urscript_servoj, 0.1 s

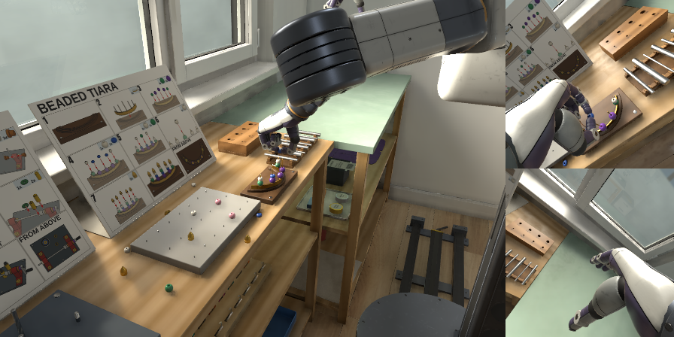R joints 117 78 -92 134 -99 84 -123, 431 -281 356, 0 0 -100, 100 0 0, 96, tips 15 -12 123, 21 106 124, 4 106 125, -13 107 122, -28 104 102. L joints 80 58 -109 131 28 -61 88, 448 170 91, -1 -9 -100, -99 10 0, 0, tips 18 -35 106, 19 -57 108, 7 -44 65, -10 -41 58, -22 -41 53. Torso joints 706. Base. Camera 113 969 475, 41 -80 -44, -89 -45 -1
servoj([2.0501, 1.3530, -1.6022, 2.3434, -1.7323, 1.4575, -2.1420]) # right
rq_move(0) # right
set_thumb([0.015, -0.012, 0.123]) # right
set_index([0.021, 0.106, 0.124]) # right
set_middle([0.004, 0.106, 0.125]) # right
set_ring([-0.013, 0.107, 0.122]) # right
set_little([-0.028, 0.104, 0.102]) # right
servoj([1.3953, 1.0181, -1.9096, 2.2817, 0.4963, -1.0632, 1.5391]) # left
rq_move(254) # left
set_thumb([0.018, -0.035, 0.106]) # left
set_index([0.019, -0.057, 0.108]) # left
set_middle([0.007, -0.044, 0.065]) # left
set_ring([-0.010, -0.041, 0.058]) # left
set_little([-0.022, -0.041, 0.053]) # left
set_torso([0.706])
set_base([0.000, 0.000, 0.0000])

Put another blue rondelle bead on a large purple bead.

servoj([1.4101, 1.0130, -1.9210, 2.2571, 0.5287, -0.9662, 1.4203]) # left
rq_move(255) # left
set_thumb([0.019, -0.038, 0.105]) # left
set_index([0.020, -0.053, 0.106]) # left
set_little([-0.021, -0.041, 0.053]) # left
set_base([0.000, 0.000, 0.0002])
